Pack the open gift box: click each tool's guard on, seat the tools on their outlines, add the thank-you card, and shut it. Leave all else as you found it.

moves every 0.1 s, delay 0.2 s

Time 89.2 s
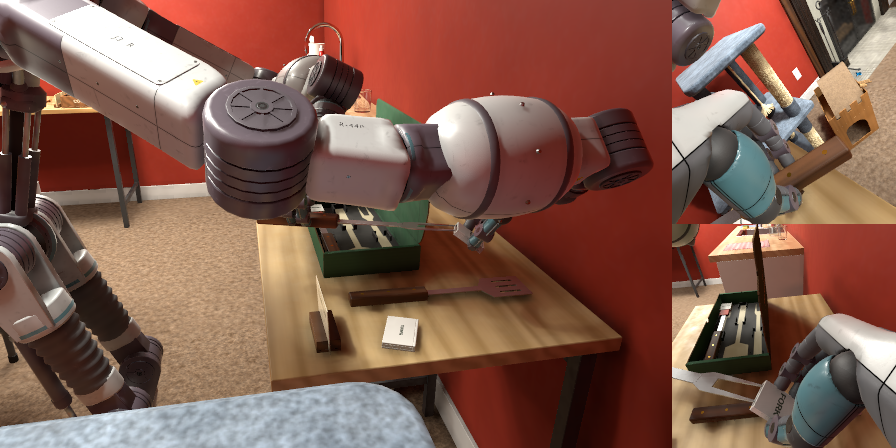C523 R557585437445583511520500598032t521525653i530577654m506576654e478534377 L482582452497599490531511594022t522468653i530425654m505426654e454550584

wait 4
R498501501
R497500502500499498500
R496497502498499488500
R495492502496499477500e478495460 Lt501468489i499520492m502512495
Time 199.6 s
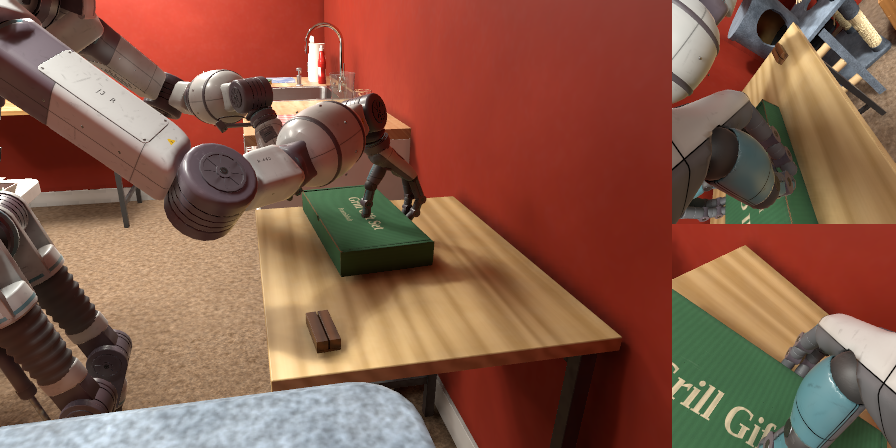C523 R530611527483598495594518529086t521505654i530611655m506611654e451563426 L471599532535593511471500596000t521450652i530435655m506437654e372557636

Ri499497500
R498504500t501495500i499500500m500503500 L500497500t500498500i500501500m500499500
R502497501t502491499i499504500m500506500 L500489500t500507501i501492501m500490501
R504486501t502487499i500508500m500508500 L500479500t500521501i501479501m500483500
R504470500t501490499i500508500e508488496 L500468500t500526500i500474500m500479500
R500460496501499498500t499498500e509485490 L501462505499498501500t500521500i499482499m500478500
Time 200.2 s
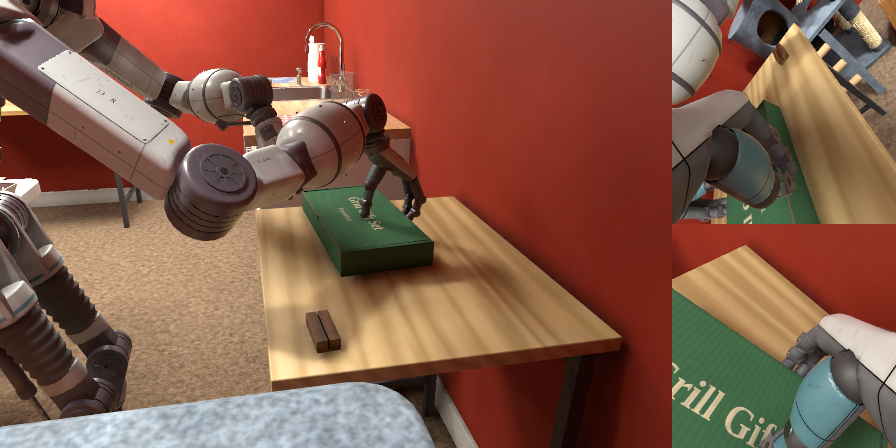C523 R530610527483598495594517529095t522499653i529614655m506616654e452563426 L471596532535593511471500596001t521453653i530432655m506432654e373556637

R493457483501497498500 L504460518497494504500t500510500i499489499
R488460469501494498500 L508464533495488507500
R483464455502492497500t499502500 L512469546494484510500
R481467448502490497500 L513474554493481512500
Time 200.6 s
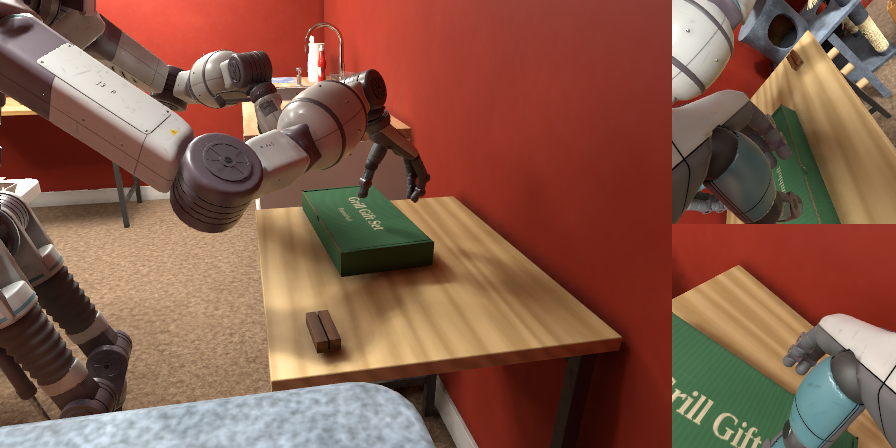C523 R530594523487599495594514532106t522494653i529620655m506620654e454558417 L472581537532594510466501594049t521477653i530408655m506408655e374548641

R479469444502490497500 L514475557492480513500
R480468444502489497500e483486436 L514475558492479513500
R479469444502489497500e480483436 L515476558492480512500
R479469444502490497500e477481438 L513479552494482511500
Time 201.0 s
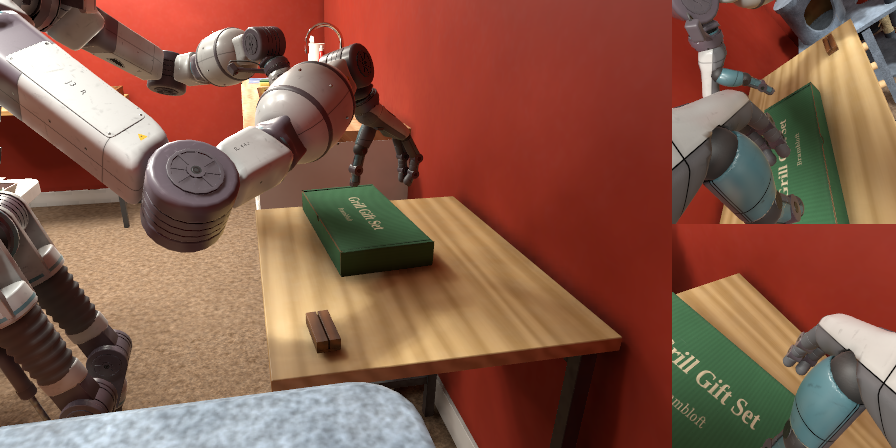C523 R522580502494600497589507545104t522496653i529620655m506620654e447554392 L477570559513599506442503581050t521477654i530407655m506407655e370538648

R480469444503490497500e473479440 L507488530496489506500
R482472451502491498500 L502497510
R489484470501494499500 L499501499501500500500
hold
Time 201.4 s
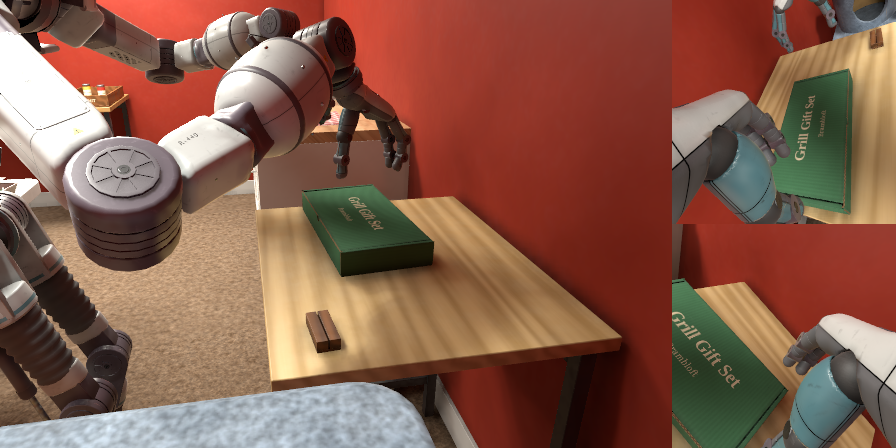C523 R513567480501600500581500558104t521496653i529620655m506620654e437546368 L481563576500600499426501567050t521477654i530407655m506407655e367533650

R501502500
hold
hold
hold
